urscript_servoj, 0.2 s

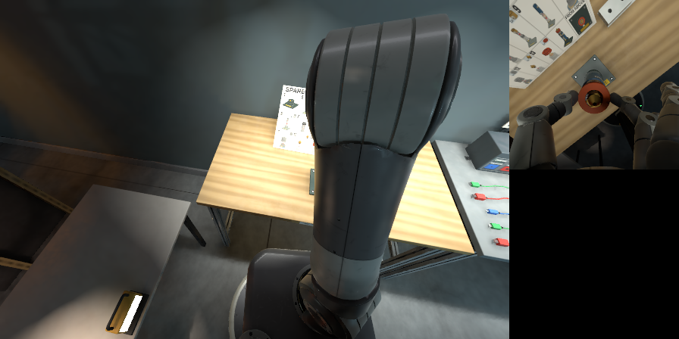R joints -44 18 -64 115 -1 59 100, 522 -124 1046, 9 -11 -99, -79 -61 0, 53, tips 0 -39 176, 30 116 164, 0 37 178, -30 116 164. Torso joints 747. Base. Head 4 55. Camera 12 162 1605, 58 4 -82, 7 -100 0
servoj([-0.7730, 0.3159, -1.1230, 2.0098, -0.0173, 1.0368, 1.7369])
rq_move(166)
set_thumb([0.000, -0.039, 0.176])
set_index([0.030, 0.116, 0.164])
set_middle([0.000, 0.037, 0.178])
set_ring([-0.030, 0.116, 0.164])
set_torso([0.747])
set_base([0.000, 0.000, 0.0000])
set_head([0.0728, 0.9553])

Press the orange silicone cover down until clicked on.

rq_move(195)
set_thumb([0.000, -0.025, 0.173])
set_index([0.030, 0.112, 0.167])
set_middle([0.000, 0.015, 0.172])
set_ring([-0.030, 0.112, 0.167])
set_base([0.000, 0.000, -0.0001])
